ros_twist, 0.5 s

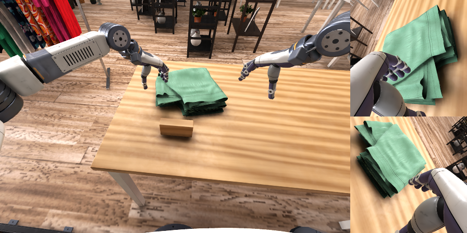R 516 -302 214, 0 0 -100, 87 50 0, 96, tips 15 -12 123, 21 104 125, 4 106 125, -13 107 121, -28 104 103. L 638 38 151, 0 0 -100, -47 88 0, 75, tips 15 -3 125, 21 -93 126, 4 -92 125, -12 -91 121, -28 -94 107. Base. Head -4 50. Camera 127 -5 540, 64 -5 -77, -7 -100 0

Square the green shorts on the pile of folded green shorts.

right_twist: {linear: {x: 0.000, y: 0.000, z: 0.000}, angular: {x: 0.00, y: 0.00, z: 0.00}}
right_gripper: {position: 0.096}
right_thumb: {thumb_x: 0.000, thumb_y: 0.000, thumb_z: 0.000}
right_index: {index_x: 0.000, index_y: 0.000, index_z: 0.000}
right_middle: {middle_x: 0.000, middle_y: 0.000, middle_z: 0.000}
right_ring: {ring_x: 0.000, ring_y: 0.000, ring_z: 0.000}
right_little: {little_x: 0.000, little_y: 0.000, little_z: 0.000}
left_twist: {linear: {x: 0.041, y: -0.018, z: -0.053}, angular: {x: 0.00, y: 0.00, z: -0.40}}
left_gripper: {position: 0.062}
left_thumb: {thumb_x: 0.000, thumb_y: -0.013, thumb_z: 0.000}
left_index: {index_x: 0.000, index_y: 0.003, index_z: 0.001}
left_middle: {middle_x: 0.000, middle_y: 0.007, middle_z: -0.001}
left_ring: {ring_x: 0.000, ring_y: 0.009, ring_z: 0.000}
left_little: {little_x: 0.000, little_y: 0.012, little_z: 0.005}
cmd_vel: {linear: {x: 0.000, y: 0.000}, angular: {z: 0.000}}
head: {pan: 0.00, tilt: 0.00}
